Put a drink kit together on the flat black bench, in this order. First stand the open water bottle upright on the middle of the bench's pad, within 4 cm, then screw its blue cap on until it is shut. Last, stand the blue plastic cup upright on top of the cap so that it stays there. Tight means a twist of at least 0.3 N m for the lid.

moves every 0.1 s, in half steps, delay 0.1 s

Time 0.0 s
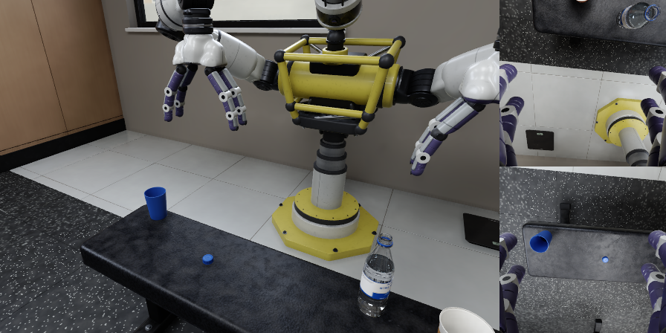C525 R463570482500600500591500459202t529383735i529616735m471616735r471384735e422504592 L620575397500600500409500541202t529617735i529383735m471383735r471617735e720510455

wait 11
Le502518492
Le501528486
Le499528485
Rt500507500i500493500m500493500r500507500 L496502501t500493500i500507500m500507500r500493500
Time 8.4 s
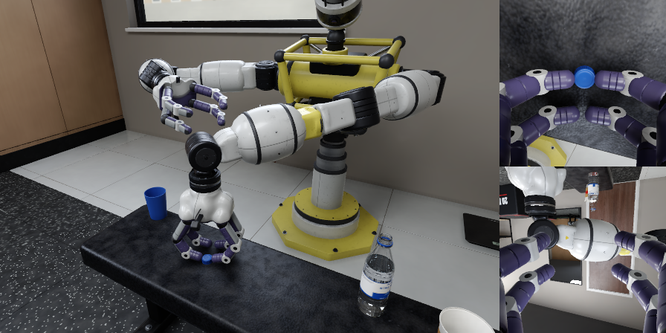C525 R463570483564526427575500566100t529437734i529563735m471563735r471437735e391569659 L468662431500600500401500516026t529528710i529476710m471485707r471514707e577563475

L500498500500498500500
L502480498500492500500
L505458497500486500500
L514436493500476500500
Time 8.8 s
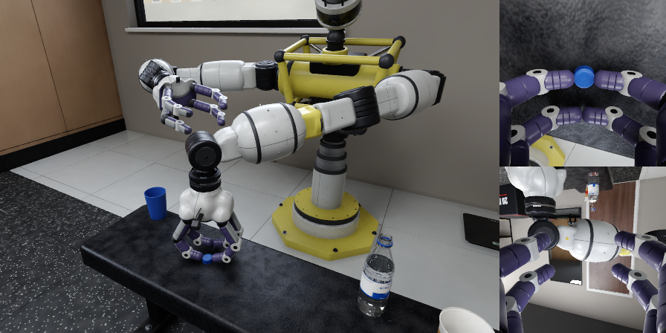C525 R463570483564526427575500566100t529437734i529563735m471563735r471437735e391569659 L469661431500600500401500514025t529527711i529476711m471488706r471511706e577562474

L527426490502466500500t500493496i500511495m500499500r500501500e531436472
L537414482502456500500i500510496r500501501e540428468
L541402481502450500500t500494497m500499501
L543398481504450499500
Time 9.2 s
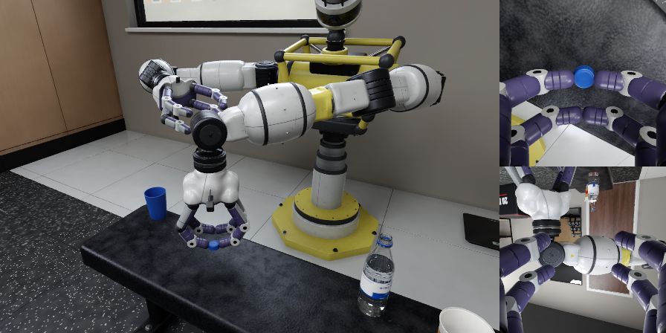C525 R463570483564526427575500566100t529437734i529563735m471563735r471437735e391569659 L474645429499600498401499488025t529527711i529476711m471487706r471512706e585548468

R501502496 L546400480504448499500
R513510489e499494485 L543402481504450499500i500509496r500501500
R528518476 L543402481504450499500m500499500
R546530461 L543398481504448499500t500495497
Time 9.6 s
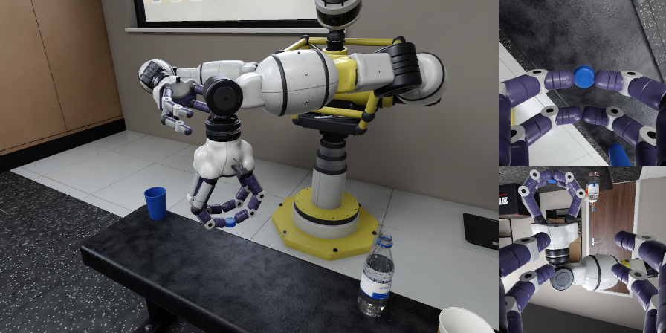C525 R464571482564526427575500566100t529437734i529563735m471563735r471437735e391568658 L483623424499600498413498450026t529527711i529476711m471487707r471512707e596533463

R558540452 L544400479504450499500
R566546443 L546402480504448499500
R567546441 L548408478503446497500
R569546440 L550416476503444497500t500493497i500510495m500501499r500499499
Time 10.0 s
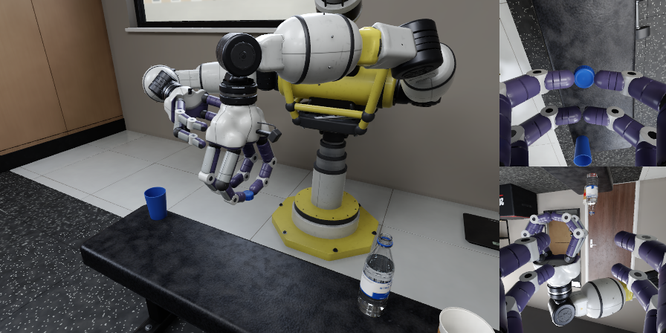C525 R476579471564526428575500566100t529437734i529563735m471563735r471437735e391570645 L493601420499600499440498420026t529527711i529476711m471486707r471513707e605520461

R570546442 L548432478502446498500e530458503
R570546442 L546460480502450498500i500511495r500499500e533466499
R570548442 L541484481502458498500m500501500
R567548441 L532502485502468498500
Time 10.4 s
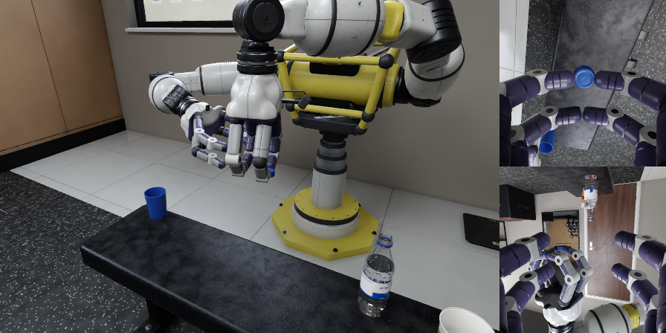C525 R492589458564526428574500567100t529437734i529563735m471563735r471437735e392572627 L503586415499600499478499402026t529527711i529476711m471486706r471513706e613510461

R567550439 L526506485500474500500
R568546442 L518502492500484500500
R566544443 L513500497500490500500
R567546439 L506502499
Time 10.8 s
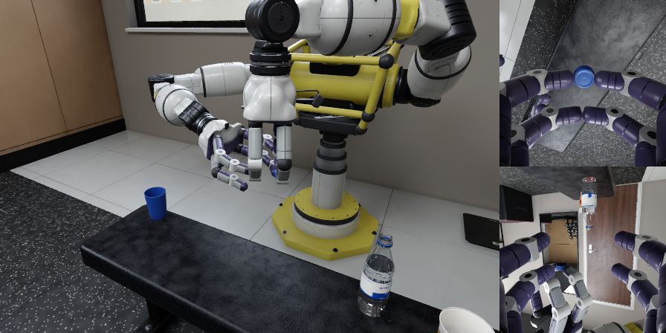C525 R507600445565525428574500567100t529437734i529563735m471563735r471437735e397573609 L509586413500600500499500400026t529527711i529476711m471487706r471512707e618508459

R569548440
R568548442
R567548441
R567548439
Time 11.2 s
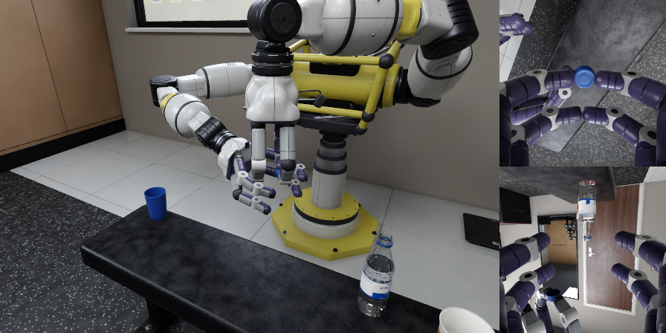C525 R522610431565525428574500567100t529437734i529563735m471563735r471437735e405572590 L510587412500600500501500400026t529527711i529476711m471487706r471512707e619508459

R567546439
R567544439 L500500500
R562544444 Lt500494497i500510495m500499500r500501500
R557538449
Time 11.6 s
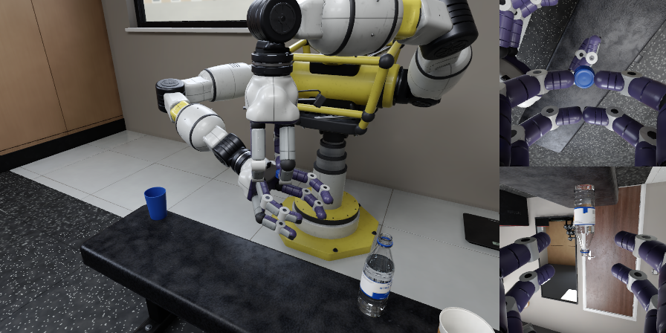C525 R538620418565525428574500567100t529437734i529563735m471563735r471437735e416574573 L510587412500600500501500400026t529527711i529476711m471487706r471512707e618508459

R546534459
R531524470
R518514482 Lt500493497m500501500r500499500
R508504490
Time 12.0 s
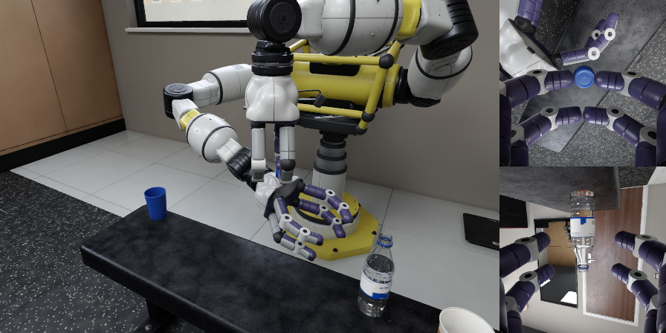C525 R548627409565525428575500567100t529437734i529563735m471563735r471437735e426577562 L510587412500600500501500400026t529527711i529476711m471486707r471513707e619508459

hold
hold
hold
R513508487t500505500i500495500m500495500r500505500
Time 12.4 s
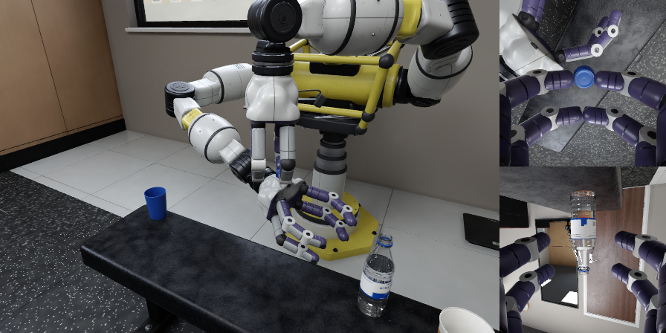C525 R549628408564526427575500566100t529437734i529563735m471563735r471437735e427574560 L510586412500600500501500400026t529527711i529476711m471487706r471512707e619508459

R527516471
R543526454t500505500i500495500m500495500r500505500
R550528444t500501500i500499500m500499500r500501500
R552528442t500504499i500495499m500495499r500505499
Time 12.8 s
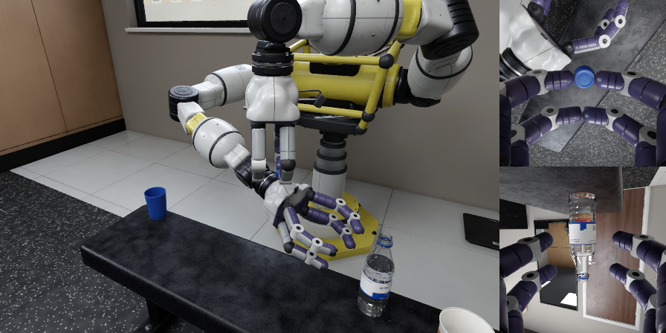C525 R555631402564526428575500567091t529442734i529558735m471558735r471442735e433579555 L510587412500600500501500400026t529527711i529476711m471487706r471512707e619508459

R547520445t500503500i500497500m500497500r500503500
R542512450t500504500i500494500m500494500r500506500
R536508457t500499500i500500501m500500501r500500501
R528506467t500499500 L500500500
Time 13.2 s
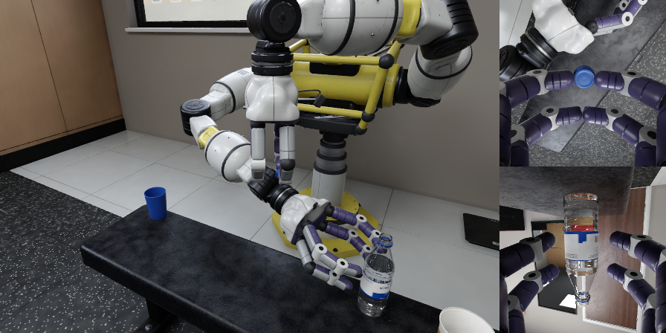C525 R566636390565526429574500567083t529446734i529554734m471554734r471446734e446590546 L510586412500600500501500400026t529527711i529476711m471487706r471512707e619508459

R519504478
R509502488
hold
R498500498
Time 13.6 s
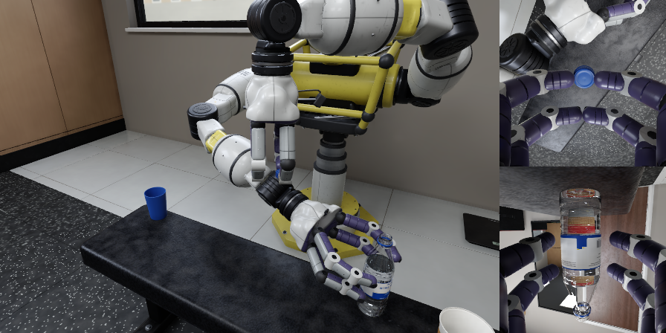C525 R570636385564526428575500566084t529445734i529555735m471555735r471445735e452592543 L510586412500600500501500400026t529527711i529476711m471487706r471512707e619508459

hold
Rt500505501i500493500m500493500r500507500 L500500500500498500500
Rt500511501i500487500m500487500r500513500 L500500498500492500500
Rt500512500i500487499m500487499r500513499 L501500496500484500500
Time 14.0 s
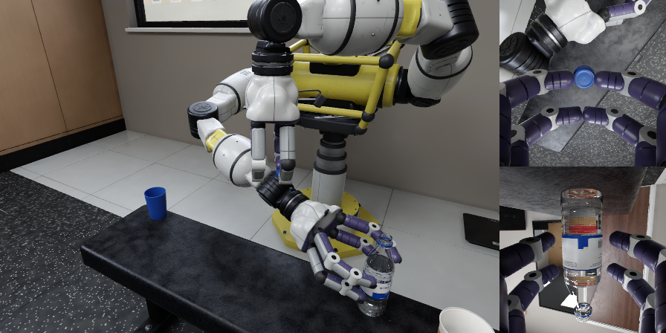C525 R570636385564526427575500566082t529446734i529554735m471554735r471446735e453591542 L510587412500600500501500400026t529527711i529476711m471487706r471512707e619508459

Rt500513499i500487499m500487499r500513499 L501500494500474500500
Rt500513500i500487500m500487500r500513500 L500500492500468500500
Rt500501500i500499500m500499500r500501500 L502500490500466500500
Rt500504498i500493498m500493498r500506498 L502500490500464500500
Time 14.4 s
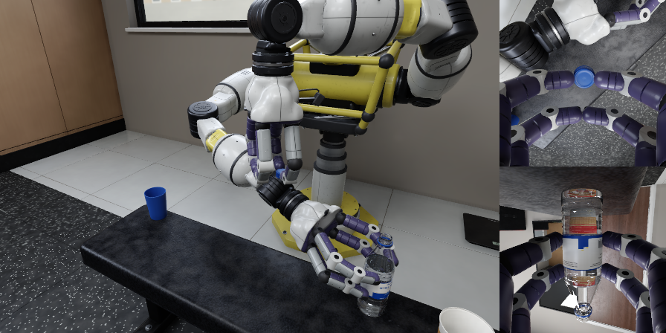C525 R570636385564526427575500566056t529459735i529541735m471541735r471459735e453591542 L510586411500600500520500402026t529527711i529476711m471487706r471512707e618508459

Rt500508496i500486495m500487495r500512495 L504500491500464500500
Rt500512496i500483495m500483495r500517495 L504500491500466500500
Rt500511497m500485495 L504500493500466500500
Rr500515496 L504500493500466500500
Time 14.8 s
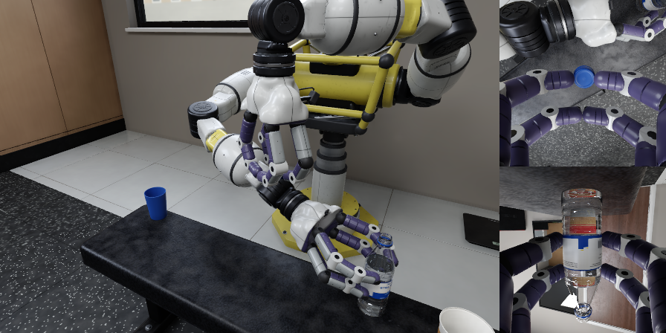C525 R570636385564526427575500566054t529459734i529540734m471539734r471460734e453590542 L511587409500600500546500411026t529527711i529476711m471487706r471512707e617507460

Rm500486496 L506500493500466500500
R496498501 L506500491500466500500
R487490505 L506498493500466500500e501490506
R472478508 L507498495500464500500e503486507
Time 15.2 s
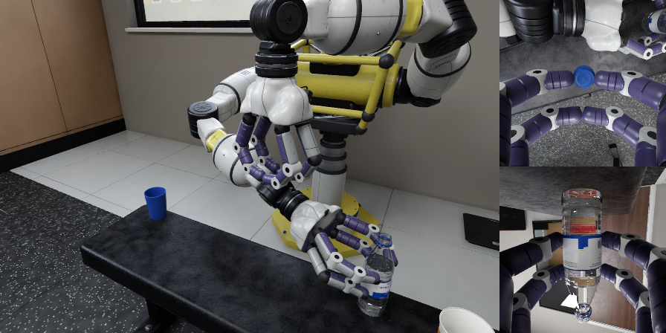C525 R570636385564526427575500566054t529460734i529539734m471539734r471460734e452590542 L512587407500600500569500427026t529527711i529476711m471487706r471512707e617507460

R449470515500502500500 L507498495500466500500
R431470523500502500500 L506500493500466500500
R415480530500502500500 L504508484500466500500
R405492532500504500500 L500516473500466500500
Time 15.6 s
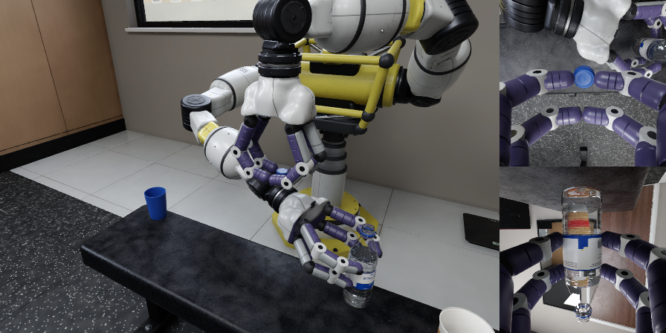C525 R559632388562526426577500564054t530460734i529539734m471539734r471460734e444584547 L513586406500600500586500449026t529527711i529476711m471487706r471512707e618505461

R400496533500504500500 L492526461500466500500e476542490
R398498534500504500500e436536568 L488534452500466500500e463558490
R400498533500504500500e439544570 L488536454500474498500
R400496533500504498500e445542570 L488528462498482498500
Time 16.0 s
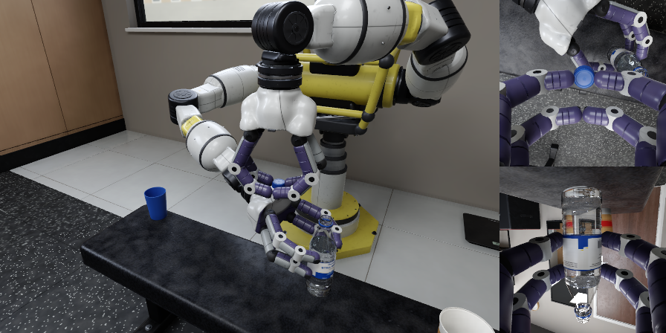C525 R538631396558526423579500561054t530460734i529539734m471539734r471460734e429582559 L512592398500600501597501475026t529527711i529476711m471487706r471512707e613513459

R411498531498502498500e454546566 L489518475496492499500
R424504528498502500500e464550558 L492512482
R442514522e477558548
R456518513e490556535 L498502500
